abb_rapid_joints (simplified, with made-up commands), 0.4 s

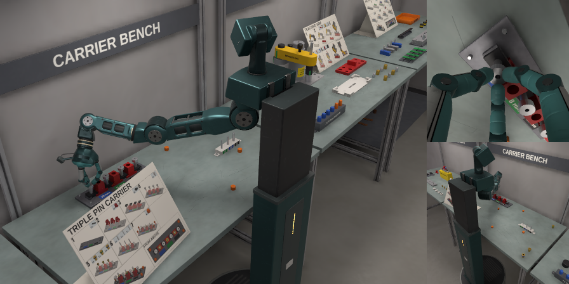R joints -38 69 34 39 -93 106, 515 427 86, 0 0 -100, 47 -88 0, 14, tips 0 -15 152, 13 8 152, -13 8 153. Torso joints 630. Base. Camera -882 1165 1174, 59 -62 -52, -73 -69 -1
MoveAbsJ [-37.9,68.7,33.9,39.4,-93.1,105.6], v10, fine, tool0;
g_MoveTo 13.7;
Set_thumb [0.0,-14.9,152.3];
Set_index [13.3,7.7,152.4];
Set_middle [-13.2,7.6,152.5];
Set_torso [630.1];
Set_base [0.0,0.0,0.0];

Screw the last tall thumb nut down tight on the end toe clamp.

MoveAbsJ [-39.6,58.3,55.0,28.2,-84.5,137.7], v300, fine, tool0;
g_MoveTo 14.3;
Set_thumb [0.0,-15.9,152.3];
Set_index [13.2,7.9,152.4];
Set_middle [-12.5,7.8,152.9];
Set_base [-0.1,0.0,0.0];
